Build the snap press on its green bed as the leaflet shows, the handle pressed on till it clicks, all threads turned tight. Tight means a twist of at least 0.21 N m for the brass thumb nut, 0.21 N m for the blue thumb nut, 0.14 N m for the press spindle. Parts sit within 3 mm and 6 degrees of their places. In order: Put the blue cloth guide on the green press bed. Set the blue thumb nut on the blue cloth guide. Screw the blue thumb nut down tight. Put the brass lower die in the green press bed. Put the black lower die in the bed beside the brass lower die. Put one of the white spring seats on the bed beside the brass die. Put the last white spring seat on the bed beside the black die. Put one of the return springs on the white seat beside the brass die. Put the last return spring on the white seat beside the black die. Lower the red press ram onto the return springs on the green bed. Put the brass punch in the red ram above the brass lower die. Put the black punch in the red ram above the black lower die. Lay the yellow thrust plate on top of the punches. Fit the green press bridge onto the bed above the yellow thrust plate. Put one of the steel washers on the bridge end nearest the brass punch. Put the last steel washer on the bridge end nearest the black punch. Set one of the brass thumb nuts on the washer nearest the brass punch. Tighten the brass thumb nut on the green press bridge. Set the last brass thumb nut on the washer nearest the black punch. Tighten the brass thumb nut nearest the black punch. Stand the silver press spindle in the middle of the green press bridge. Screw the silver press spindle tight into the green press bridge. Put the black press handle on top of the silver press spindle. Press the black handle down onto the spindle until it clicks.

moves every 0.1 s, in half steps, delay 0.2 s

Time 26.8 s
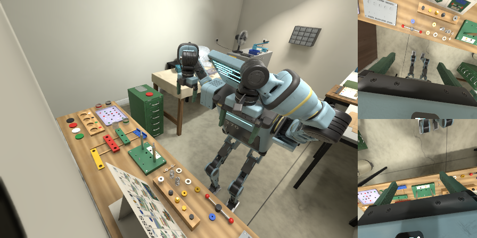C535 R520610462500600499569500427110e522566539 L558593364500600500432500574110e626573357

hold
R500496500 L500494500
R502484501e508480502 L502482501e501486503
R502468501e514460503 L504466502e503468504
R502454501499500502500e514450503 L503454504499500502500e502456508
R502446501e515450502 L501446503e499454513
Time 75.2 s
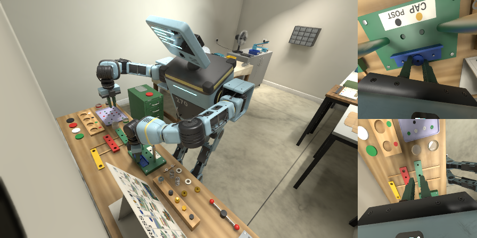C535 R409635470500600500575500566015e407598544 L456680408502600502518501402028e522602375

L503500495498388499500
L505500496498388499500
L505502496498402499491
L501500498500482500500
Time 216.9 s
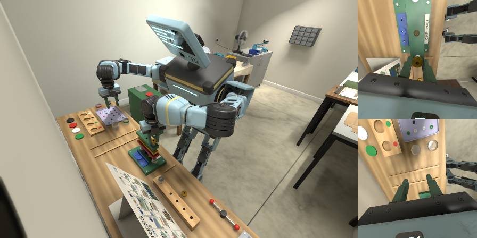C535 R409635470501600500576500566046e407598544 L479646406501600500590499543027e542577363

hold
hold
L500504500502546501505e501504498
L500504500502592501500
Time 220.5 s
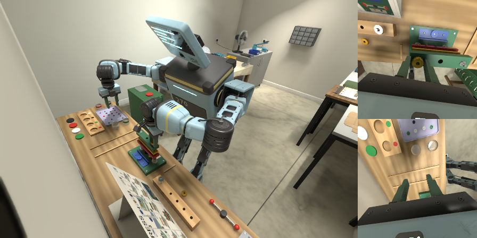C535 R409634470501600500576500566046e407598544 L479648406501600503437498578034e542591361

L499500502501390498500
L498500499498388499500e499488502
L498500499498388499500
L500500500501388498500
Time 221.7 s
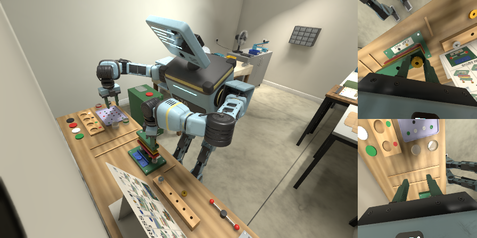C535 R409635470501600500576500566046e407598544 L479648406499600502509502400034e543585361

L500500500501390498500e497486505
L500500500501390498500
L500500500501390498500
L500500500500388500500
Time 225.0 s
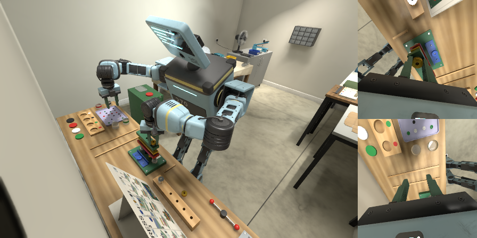C535 R409635470501600500576500566046e407598544 L479648406500600501401500510025e542590361

L501500498501612503500
L501500498501612503500e500502500
L501500498500610500500
L501500498500610500500
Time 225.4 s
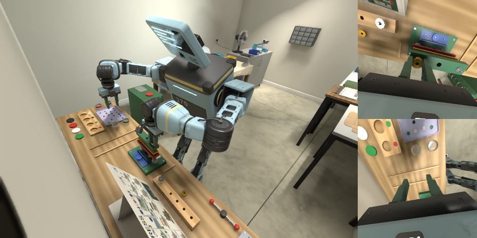C535 R409635470501600500576500566046e407598544 L479648406500600502442498581025e542591361

L501500498499596502510
L501500498500518500509
L501500498500434500500e503490499
L500500500500396500500
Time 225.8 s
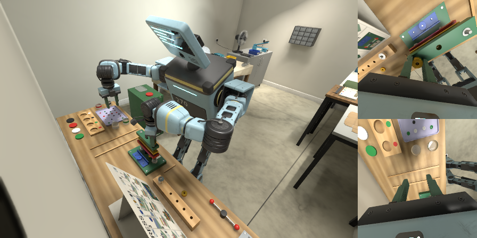C535 R409635470501600500576500566046e407598544 L479648406500600502518498598026e542592361

L500500500501388498500
L500502500501388498500
L500500500501390498500
L500500500500390500500e499488502
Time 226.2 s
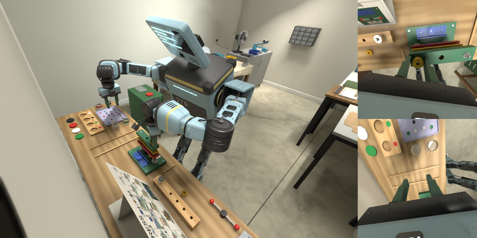C535 R409635470501600500576500566046e407598544 L479648406500600502454498589034e542591361

L500500500498388499500
L499500502501388498500
L500500500501390498500
L501500498501390498500e502488501
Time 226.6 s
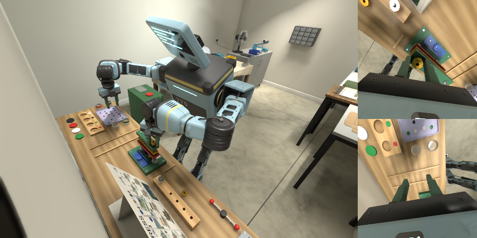C535 R409635470501600500576499566046e407599544 L479649406500600501403499525034e542589361

L500500500500388500500
L499498502498388499500
L500500500499390497500
L500500500500390500500
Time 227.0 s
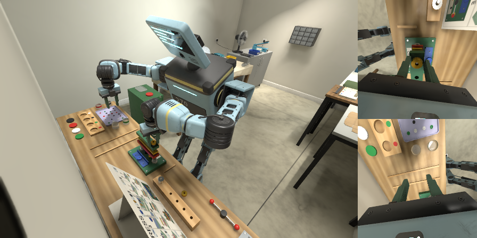C535 R409634470501600500576500566046e407598544 L479649406500600502417501444034e543588361

L500500500500388500500e502486501
L500500500501388498500
L500500500501390498500
L500500500498390499500
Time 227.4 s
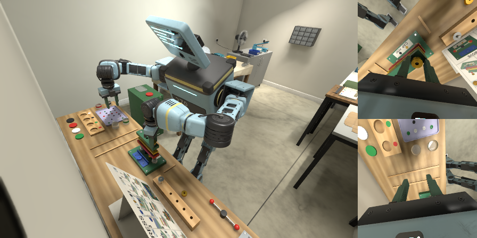C535 R409635470501600500576499566046e407598544 L479649406500600502488502401034e542586361

L500500500498388499500e501484503
L500500500500388500500
L500498500500390500500
L500500500501390498500
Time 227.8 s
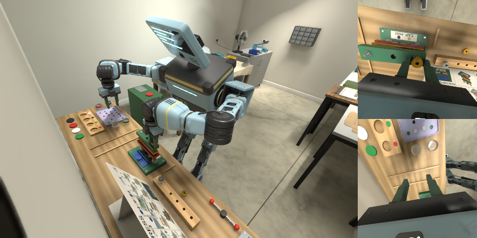C535 R409634470501600500576500566046e407598544 L479649406500600501566501425034e542583362

L500500500501388498500e499482504
L500500500501388498500
L500498500500398500500
L500500500500436500500
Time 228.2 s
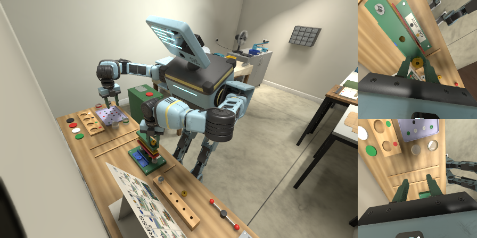C535 R409635470501600500576500566046e407598544 L479649406500600502600500500034e542580362

hold
hold
hold
L500500500500546500489
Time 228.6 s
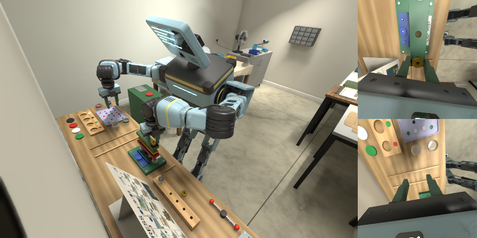C535 R409635470501600500576500566046e407598544 L479648406500600502588500548034e542579363

L500500500500594500500
L500502500500610500500
L500502500499612502500e498510499
L500502500501612503500
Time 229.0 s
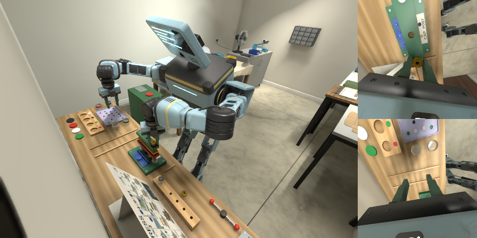C535 R409635470501600500576500566046e407598544 L479648406500600502599500515027e542580363

L500502500502610501495
L500502500500610500500
L500502500499612502500
L501502498501612503500e501506498
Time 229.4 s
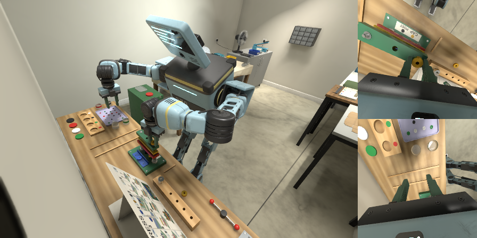C535 R409635470501600500576500566046e407598544 L479648406500600502577501436027e542583362

L501502498501610503500
L501502498499610502500
L501502498500612500500
L501502498500612500500
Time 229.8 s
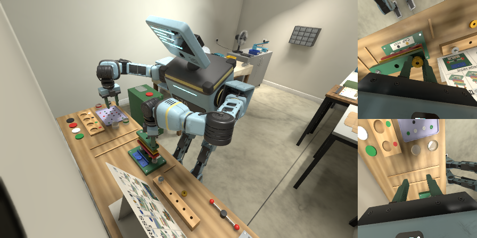C535 R409635470501600500576499566046e407598544 L479648406500600502503502400027e542585361

L501502498499610502500e501506498
L502502497499610502500
L502502497499612502500
L502502497499612502500
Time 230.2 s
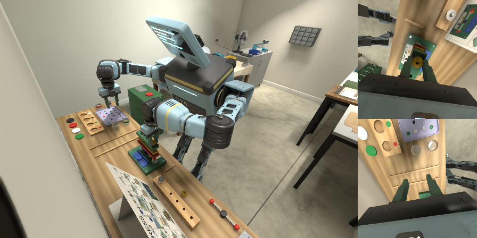C535 R409635470501600500576500566046e407598544 L479648406500600502427501432027e542588361

L501502496499610502500e500504500
L499502497500610500500
L499502497499612502500
L499502497499612502500
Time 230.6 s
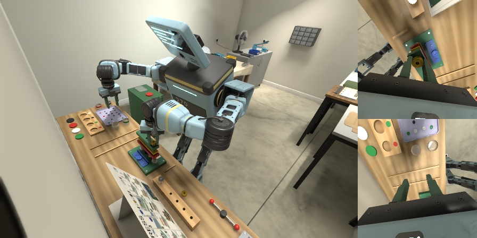C535 R409634470501600500576500566046e407598544 L479649406500600502401499510027e542589361

L499502497499610502500e500502500
L499502497499610502500
L499502497499612502500
L499502497500612500500
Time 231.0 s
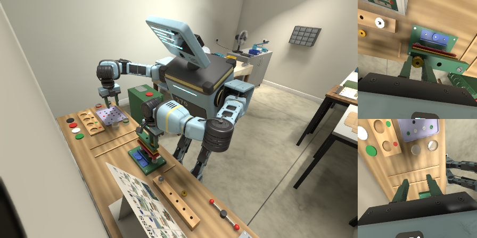C535 R409634470501600500576500566046e407598544 L479649406500600502442499581027e542591361

L499502497500596500510
L498502499500516500508e500496500
L500500500500432500500
L500498500500396500500
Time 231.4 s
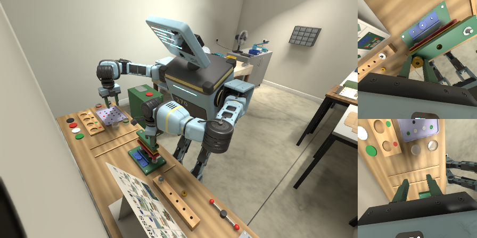C535 R409635470501600500576500566046e407598544 L479649406500600501518498598036e542593361

L500500500500390500500
L500500500501390498500
L500500500501388498500e499488502
L500500500500388500500
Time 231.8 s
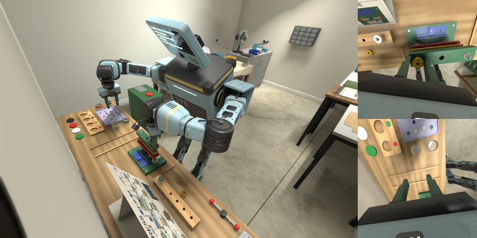C535 R409634470501600500576500566046e407598544 L479649406500600502455498589035e542592361

L499500502500390500500
L500500500501390498500
L500500500501388498500
L500500500501388498500e498488503
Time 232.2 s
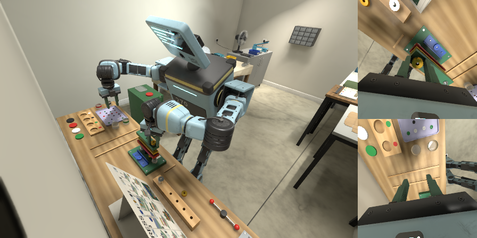C535 R409635470501600500576500566046e407598544 L479649406500600502403499525035e542590361

L500500500498390499500
L500500500498390499500
L500500500500388500500
L500498500500388500500e502488501
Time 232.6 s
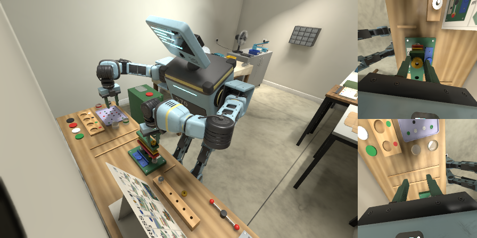C535 R409634470501600500576500566046e407598544 L479649406500600502417501444035e542588361

L500500500501388498500
L500500500501390498500
L500502500500390500500e502488501
L500500500500388500500
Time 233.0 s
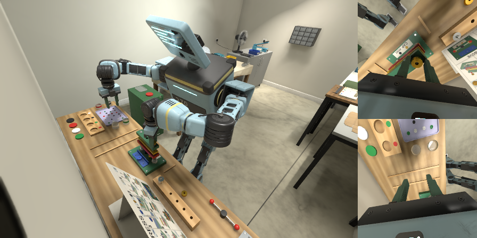C535 R409634470501600500576500566046e407598544 L479649406500600502488502401035e542586361

L500498500501388498500
L500500500501390498500
L500500500498390499500e497482505
L500500500499388497500
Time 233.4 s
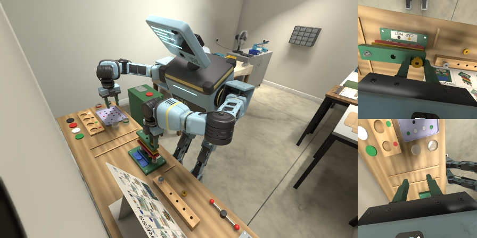C535 R409635470501600500576500566046e407598544 L479649406500600502566502425035e543584362

L500498500501388498500
L500500500500390500500
L500500500500398500500
L500500500500436500500
